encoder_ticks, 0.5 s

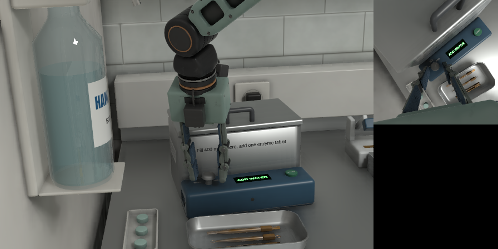R joints -31 37 10 87 -24 51 70, 535 317 90, 24 -8 -97, -29 -96 0, 42. Torso joints 380. Camera -406 374 515, 94 -2 -34, -4 -100 -4
1697,2466,2162,3037,1778,2626,2840,42,380

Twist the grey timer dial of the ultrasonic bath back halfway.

1697,2471,2158,3038,1775,2615,2844,16,380
